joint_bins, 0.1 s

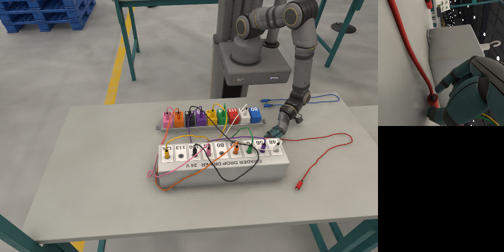R joints -23 54 5 114 78 -70 -52, 475 9 14, 12 -68 -72, 90 -24 37, 13, tips 8 23 103, 13 58 105, 5 38 58. Torso joints 583. Base. Camera 1086 -338 748, -69 4 -72, 7 100 -1

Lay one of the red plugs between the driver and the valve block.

128 128 128 128 128 128 128 58 129 128 128 128 128 128 128 128 128 128 128 128 128
